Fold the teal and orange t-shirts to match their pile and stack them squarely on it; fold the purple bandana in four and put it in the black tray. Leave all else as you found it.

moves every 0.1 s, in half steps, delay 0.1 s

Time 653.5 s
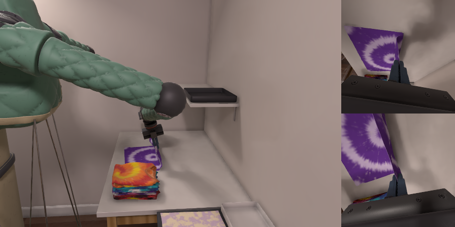C516 R482646566522597510596477516002e494548444 L467645641523587456597482516002e352522681

hold
R477498494502498498500 L477498494
R459500489502498496500 L457502489e492496501
R451504488500500496500 L447504488e486494501
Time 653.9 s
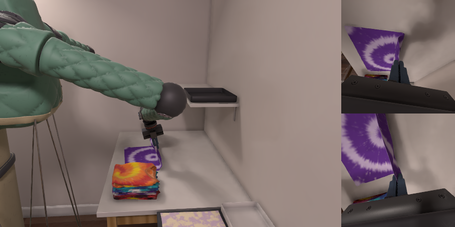C516 R479646566522597511596476517002e494548444 L464645641523587456597483516002e350520681

R451506490 L449506488e486496501
R453510490500500498500 L451510488e490498501
R455510489502500496500 L453510488
R457512489e491516515 L453512488
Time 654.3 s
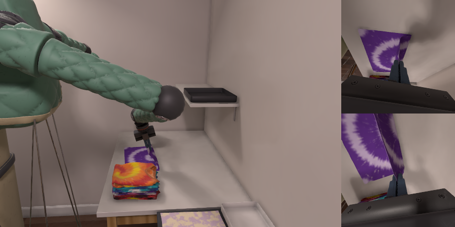C516 R469648564525596511595474516002e492552445 L453647638523587456597482516002e344517682

R455514489500500498500e491514517 L453514490
R457516489500500498500 L453516488
R459516489500500498500 L457516489
R459518489 L459518491
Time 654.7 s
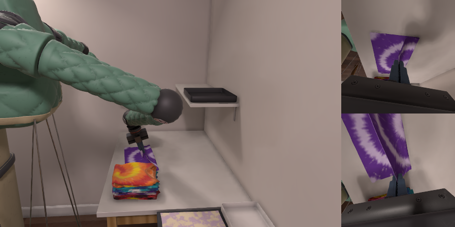C516 R460652562526596511595472516002e490555446 L444651636523587456597482516002e341516682

R463518491502500498500 L461520491
R465520491 L463522489
R469522490500500498500 L465522489
R469524492 L467522491
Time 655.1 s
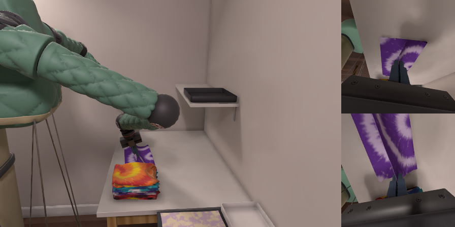C516 R452657560527596512594471516002e488560447 L436656635523587456597482516002e339516681

R471524494500500498500 L469522492
R473524494502500498500 L473524492
R477524494 L477524492
R481524493500500498500 L479524494
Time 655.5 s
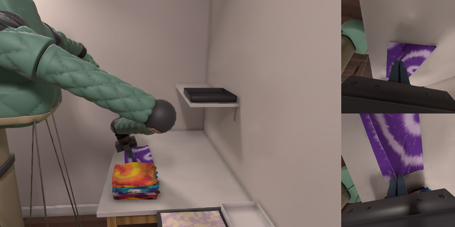C516 R446663559528595512594470516002e485565448 L430662633523587456597482516002e339518681

R483524493 L482524495
R486526495 L486524495
R488526495e491514513 L488524495
R492522497 L492522497
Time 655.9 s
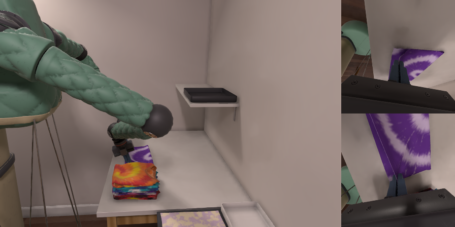C516 R443669558529595511594470516002e483569450 L426668633523587456597482516002e340520681

R496518496 L496518496
R498512498 L498510496
R498508498 L496506496
L498502498
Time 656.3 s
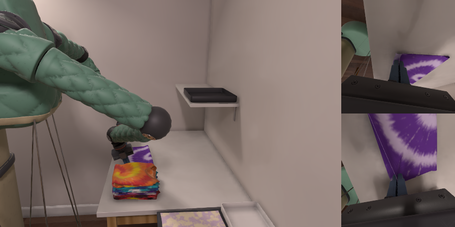C516 R443673558529595512594470516002e482570450 L426672632523587456597482516002e341523681

R498498496
hold
hold
hold
R498498498500500498516 L498496496500500500516
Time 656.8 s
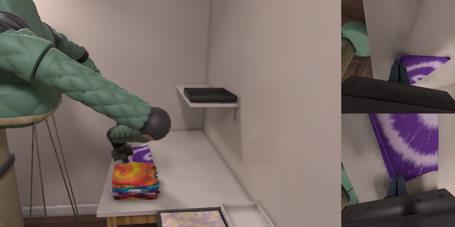C516 R443673558529595512594470516002e482571450 L425673633523587456597483516002e342523681

hold
hold
hold
hold
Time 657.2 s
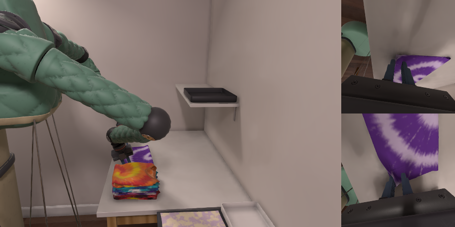C516 R443673558530595511594469516018e482571450 L425673632523587456597483516018e342523681

hold
R498496498
R496496498 L496496498
R494496498 L494496496
R490498497 L490496495
R484498495 L486496495
R480498496 L480496496
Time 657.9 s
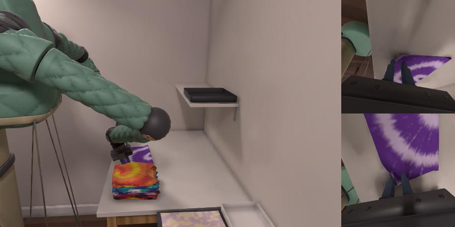C516 R441673558530595511594469516018e481571451 L424673632523587456597483516018e341522681

R480496496 L477496494
R477496494 L477498494
R477496494 L477496494
R477494494 L477492492
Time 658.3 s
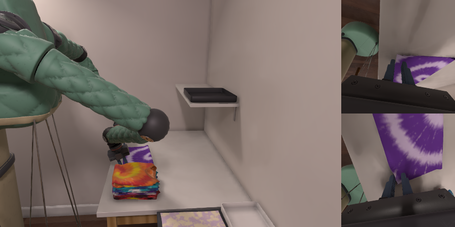C516 R437673557530595511594469516018e480573451 L419673632523587456597482516018e338521681

R477486494 L477484492
R478476496 L480474496
R484466495 L484464495
R488454497 L490452495
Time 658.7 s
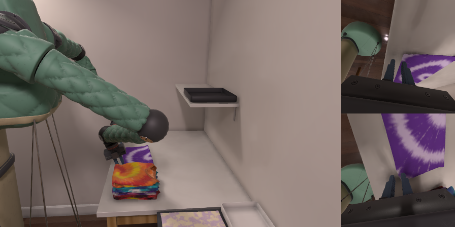C516 R432670557530595511594469516018e481572451 L415669631523587456597483516018e334516681

R494454496e513478507 L494452496
R498472498e509484507 L498472496
Re500496506
hold
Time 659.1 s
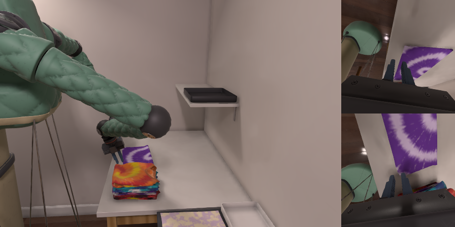C516 R431663556530595512594469516018e482569452 L414662631523587456597482516018e331512681

hold
hold
R498496500502504500532 L506494496502504500532
R498494502502508502500 L516490497504508500500
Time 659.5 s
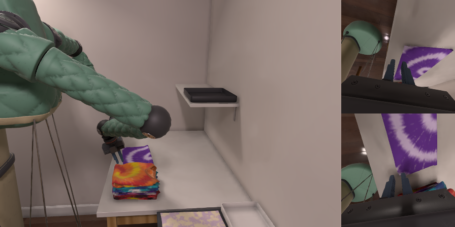C516 R431663557530595511594469516018e482570451 L414663631523587456597483516018e332513681

R498494506502512502500 L528488496506512500500
R501494512504516502500 L538486495508516499500
R501492516504522502500 L548486492508520499500
R499492518504526504500 L556484492510524499500
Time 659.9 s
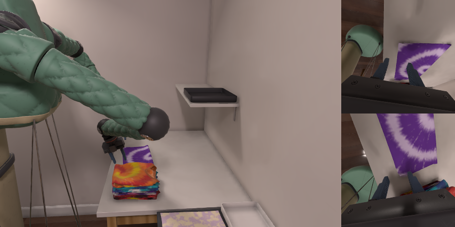C516 R432662559529595511595470505050e480573452 L421660630519589458598482505050e335515681

R497492518504526504500 L553486490512524499500e546522500
R499494518504526504500 L553486490512526499500
R500494520506526504500 L553488488510526499500
R499494518506526504500 L549490488510526499500
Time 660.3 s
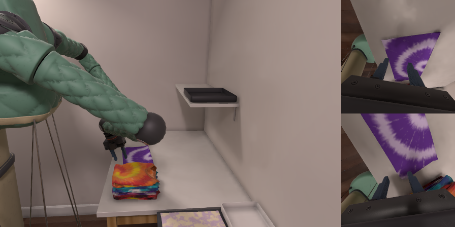C516 R432661563528596508595473485050e476578453 L433658629511592462597482485050e344519681

R502494520506526502500 L547492486512526499500
R499498518504526502500 L543494485512524499500
R500496520504528504500 L541494485510524499500
R500496520504528504500 L541494485510526499500
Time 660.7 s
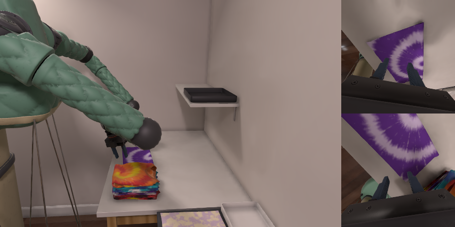C516 R432661568527596505591476465050e472583455 L444657626505594468592483465050e353524681

R500498520506526504500 L537494483510526499500
R500498520506526502500 L533496481510526499500
R502498520506526502500e482514521 L529496482512524499500
R502498522506526502500 L527496480512524499500
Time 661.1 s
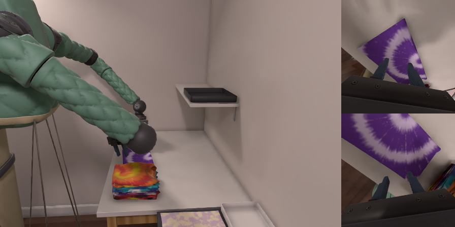C516 R432661573526597504582480446050e468588457 L452657623500597474583486447050e361527679

R502500522506526502500 L522498478508526499500
R500502520506526504500 L518500477506528502500
R500502522506526504500 L518502475506528502500
R502504522506526502500 L518504475504526502500e551518486
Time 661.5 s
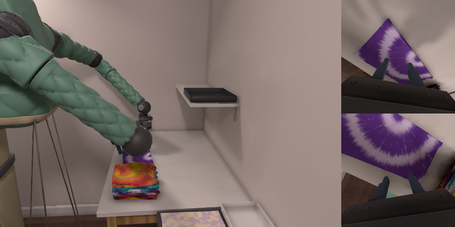C516 R433661578524597503570485430050e463592459 L457657619495598480571490430050e369531677

R500506522506526502500 L518506473504526504500e553516486
R502506522508526501500 L518508473504528504500
R502508522508526501500 L516512471504528504500
R502508522506526502500 L514514471504526504500
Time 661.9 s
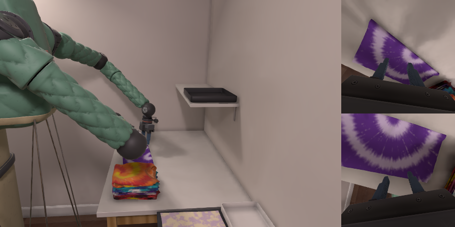C516 R433663583523597503555490417050e458597462 L461660614489598485556494417050e379534674

R500510522506526502500e486502529 L513518467504526504500
R502512522506528502500e499488534 L513520467504528504500
R504510524506526502500e492494531 L510520469504528504500
R502512524506526504500e478508526 L509520467502526504500
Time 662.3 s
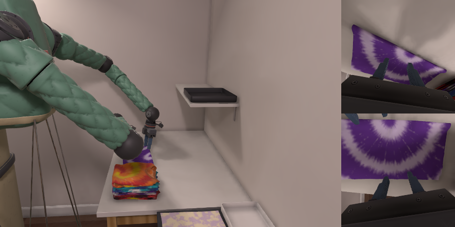C516 R435666589522597503537494407050e456597467 L465664607483598491537497407050e389539670

R499510518506522502500 L508518469502522502500
R501508514506518502500 L504514476504518502500
R501504512504514502500 L500510480504514502500
R499502508502510500500 L501508484502510502500
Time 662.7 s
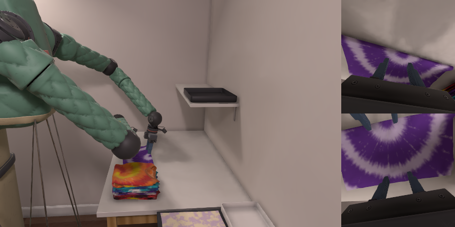C516 R435669593520598503522499402050e451599469 L466669602480598496522500403050e396542666

R498500504 L499502492500506500500
hold
L498496498
hold
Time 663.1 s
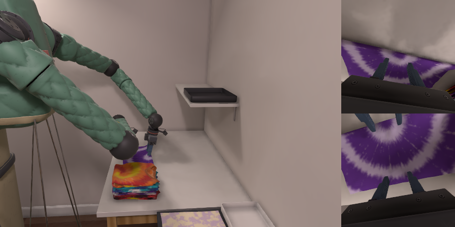C516 R435670594521598503519499402050e451599470 L466670600480598496519500402050e396543666

hold
R498498496 L500500498
R498502498 L500502498
R498506498 L498504498
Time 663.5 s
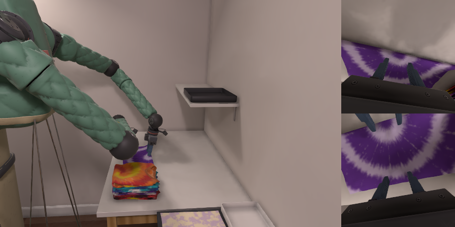C516 R435670594521598503519499402050e451600470 L467670600480598496519500402050e397543666

R498506498 L498506500
R498508498 L498510500
R498512498 L498512498
R500514498 L498512498
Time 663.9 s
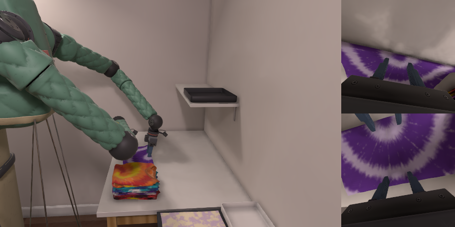C516 R435673594521598503519499402050e450600470 L467673601480598496519500402050e397545665

R500514498 L498512498
R498512498 L498510498
R498508498 L498508498
R498504498 L500506498
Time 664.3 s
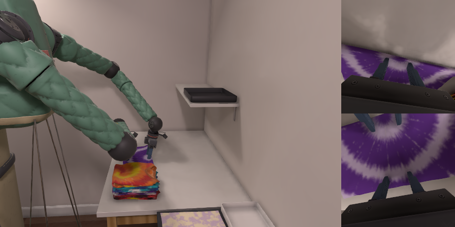C516 R435676594521598503519499402050e449601470 L466676601480598496519500402050e398546664

R498502496
L498502498
R500500498
hold
hold
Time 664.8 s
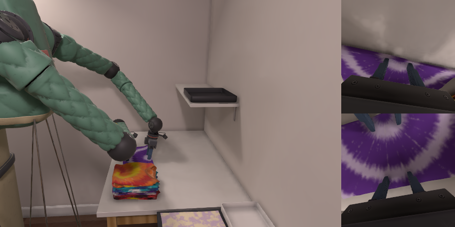C516 R435676594521598503519499402050e449601470 L467676601480598496519500402050e398546664

R500500498500500500490 L498502498500500500490
R500500498500500500490 L498500498500500500490
R498500498500500500490 L498502498500500500490
R498500496500502500490
hold
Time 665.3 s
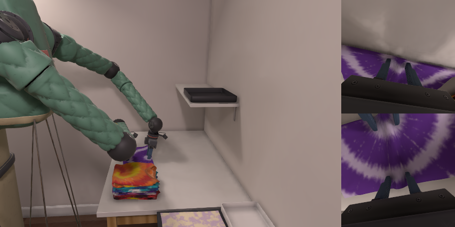C516 R435676594521598504519500402038e449601470 L467676601480598496519500402040e398546664

R500500496500500500504
hold
hold
L498502498500500500505
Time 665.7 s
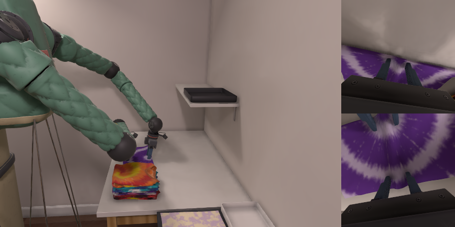C516 R435676594521598504519500402042e449601470 L467676601480598496519500402040e398546664

hold
hold
L498502498500500500496
hold
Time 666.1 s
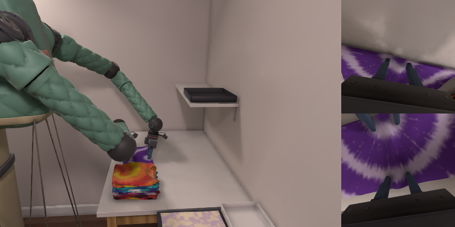C516 R435676594520598504519500402042e449601470 L467676601480598496519500402045e398546664

hold
R498500498500500500490 L498502498500500500490
L498502498500500500490
hold
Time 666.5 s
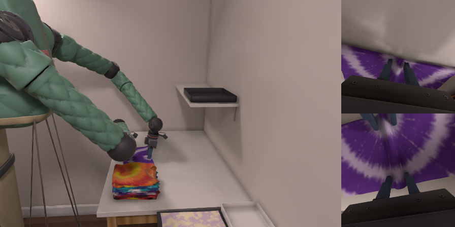C516 R435676594520598504519500402032e449601470 L467676601479598496519500402031e398547664

hold
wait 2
R498500498500500500490 L498502498500500500490
R498500498500500500490 L498502498500500500490
hold
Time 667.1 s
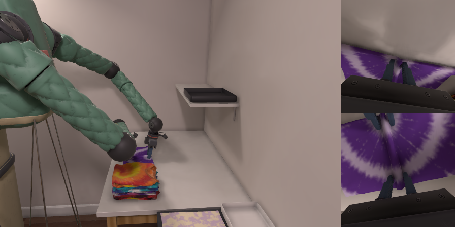C516 R435676594520598504519500402023e449601470 L467676601479598496519500402021e398547664

hold
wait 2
R500500496500500500490 L498502498500500500490
R498500496500500500490 L498502498500500500490
L498502498502500498503
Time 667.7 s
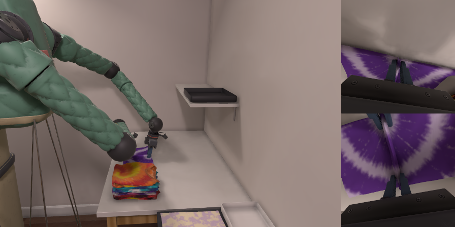C516 R435676594521598504519500402013e449601470 L467676601479598496519500402012e398547664

hold
L496502498500500500500
hold
R498500498500500500505
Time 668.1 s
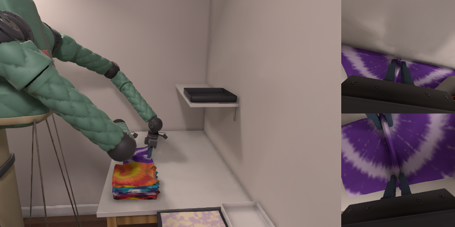C516 R435676594521598504519500402013e449601470 L467676601480598496519500402015e398546664

hold
hold
R498500496500500500496
hold
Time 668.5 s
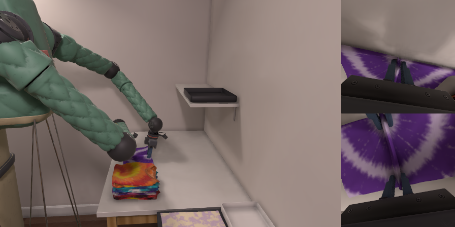C516 R435676594521598504518500402018e449601470 L467676601480598496519500402015e398546664

hold
R498500498500500500493 L498500498500500500493
R498500498500500500493 L498500498500500500493
L498502498500500500493
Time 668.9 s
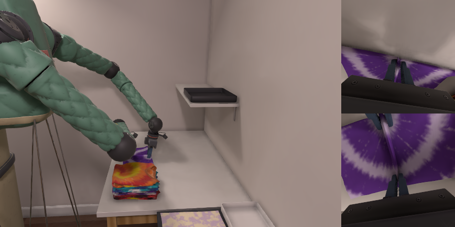C516 R435676594521598504518500402005e449601470 L467676601480598496519500402015e398546664

R498500498500500500495
L498500498500500500495
L498502498500500500495
L498502498500502500495
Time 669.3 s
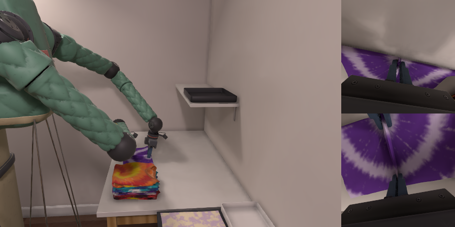C516 R435676594521598504518500402003e449601470 L467676601480598496519500402003e398547664

hold
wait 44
R498496496 L498496498
R498490496 L498490498
R498480498 L498480498
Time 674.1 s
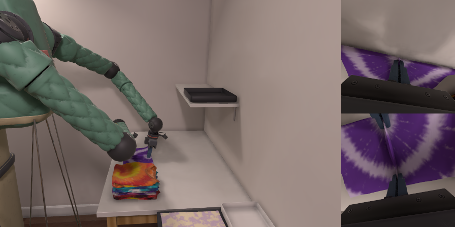C516 R435676594521598504518500402003e449601470 L467676601479598496518500402003e397546664

R498472498 L498472498e504490502
R498466498 L498466498e504484504
R498462496 L498460496
R498460498 L498458498
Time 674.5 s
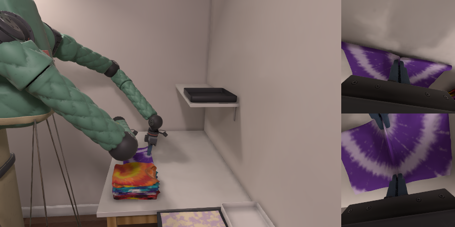C516 R435670594521598504518500402003e451600469 L466670601480598496518500402003e396542666

R500460498 L498460498
R498458500 L500460498
R498460498 L498460498
R498460498 L498460498
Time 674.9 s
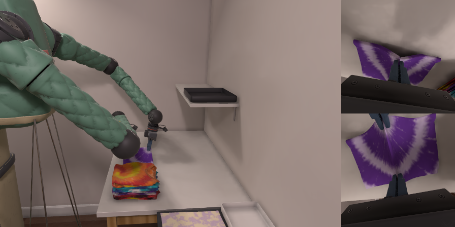C516 R435662594521598504518500402003e453598469 L467662601480598496518500402003e394539668

R498460498e523472516 L498460498
R498458498e538456521 L498458496
R498458498e529462518 L500458498
R500460498 L500460498
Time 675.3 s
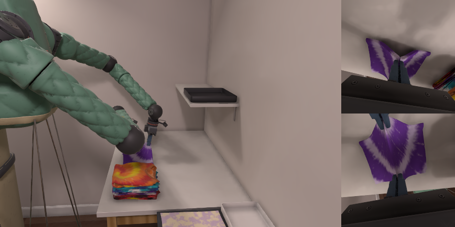C516 R435654594521598504518500402003e459591471 L466654601480598496518500402003e392535670

R498460496 L498460498
R498458498 L498458498
R498460498498500500500 L498460496
R498460498 L498460496
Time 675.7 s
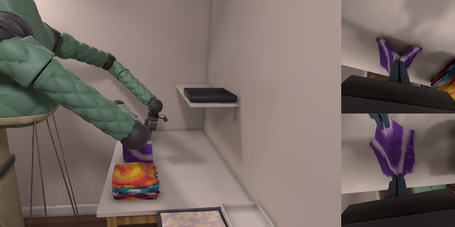C516 R435645594521598503518500402003e461588472 L467646601480598496518500402003e390532672

R500460496 L500460498
R502460496 L502460498e504486502
R502460498e523468512 L502460496e504484502
R502460496e533452517 L502460496e502486502
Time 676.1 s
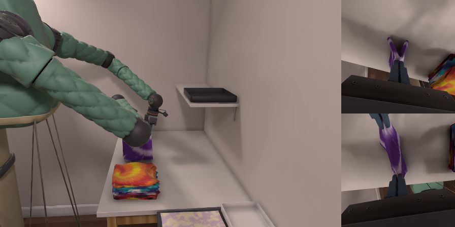C516 R435637594520598503519499402003e465584473 L467638601480598496518500402003e389528673

R502458496e527458514 L502458496
R500460496 L500460496
R500460496 L502458496
R502460496 L502458496
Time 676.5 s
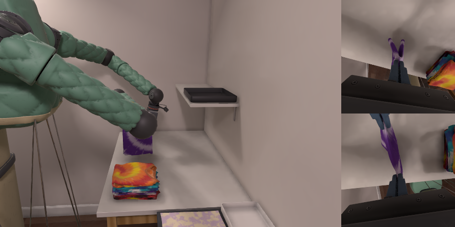C516 R436629594520598503519499402003e469578474 L467629600480598496518500402003e388525674

R504460496 L502460496
R502464496 L502466496
R502472496 L502472496
R500478498e511480509 L502478496
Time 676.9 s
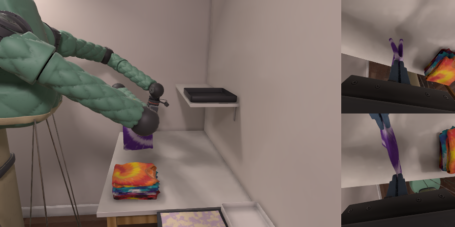C516 R437622593521598503519499402003e471575474 L468622600480598496518500402003e387522675

R500484498e515474509 L500482496
R500490498e509482507
R498494496 L498494498
hold
